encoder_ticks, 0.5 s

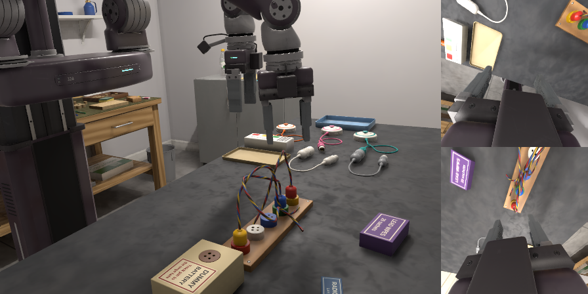R joints -22 62 14 46 0 55 86, 582 24 152, 5 2 -100, -90 -44 -5, 56. L joints -5 28 19 108 0 25 12, 422 160 182, 0 0 -100, 13 -99 0, 94. Torso joints 791. Camera 816 -615 341, -49 82 -29, 87 50 -6
1795,2756,2207,2574,2046,2670,3030,56,1996,2366,2267,3273,2052,2333,2180,94,791

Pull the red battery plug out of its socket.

1801,2832,2188,2522,2062,2675,3184,56,1996,2366,2266,3273,2052,2334,2180,94,790
